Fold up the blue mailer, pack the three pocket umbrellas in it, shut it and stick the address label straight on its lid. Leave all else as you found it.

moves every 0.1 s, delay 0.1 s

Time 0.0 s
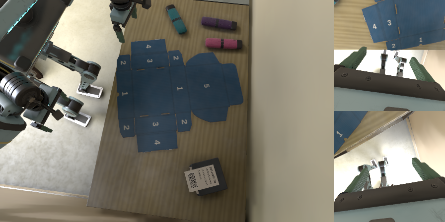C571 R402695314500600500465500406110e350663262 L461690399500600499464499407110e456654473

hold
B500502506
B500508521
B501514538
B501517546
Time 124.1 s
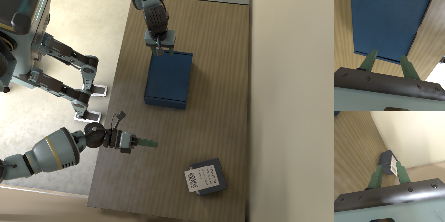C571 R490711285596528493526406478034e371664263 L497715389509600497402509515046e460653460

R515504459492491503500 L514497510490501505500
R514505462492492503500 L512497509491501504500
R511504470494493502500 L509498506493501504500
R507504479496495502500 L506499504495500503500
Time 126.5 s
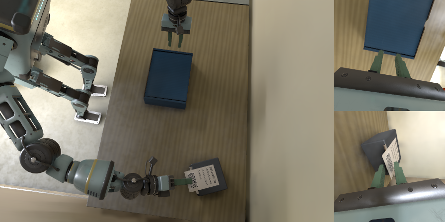C571 R519726258594534508534406503015e396689278 L506713396496597475401500516030e460657468

hold
hold
hold
hold
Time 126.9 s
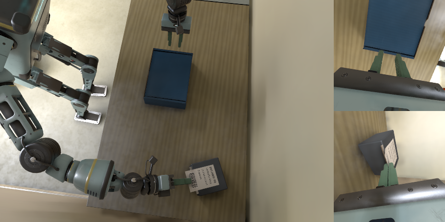C571 R519725258594532508532405505000e396690278 L506713396496597475401500516030e460657468

R498506499
R496501499
R492493498
R484477497
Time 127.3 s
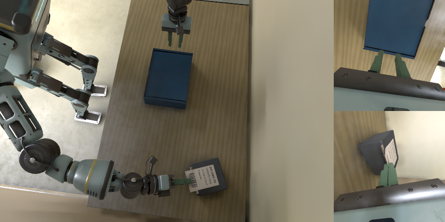C571 R518724258594533508533406504000e394688276 L507713396496597475401500516030e460658468

R480464497
R487475499501500501500
R496492500
hold
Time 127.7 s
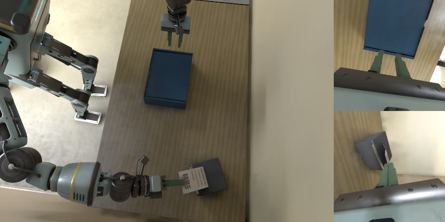C571 R512714257594534508534406503000e387679269 L506713396496597475401500516030e460657468

hold
R500499504
R499499509500501500500
R499500510
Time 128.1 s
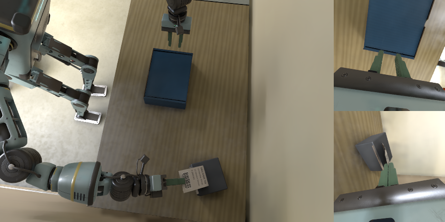C571 R512714259594534507534406503000e387678269 L507713396496597475401500516030e460657468

R499500510500501499500
R499499510e497496498
R499498511e499492497
R498499510500501500500e500488497
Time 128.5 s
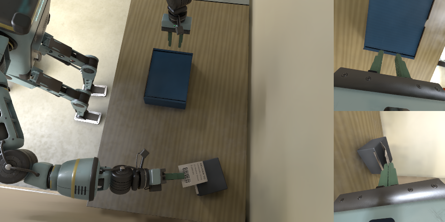C571 R512714263594534506534406503000e386675268 L507713396496597475401500516030e460658468

R499499512e503482497
R500499513e507477498
R499500511501501499500
R497499512
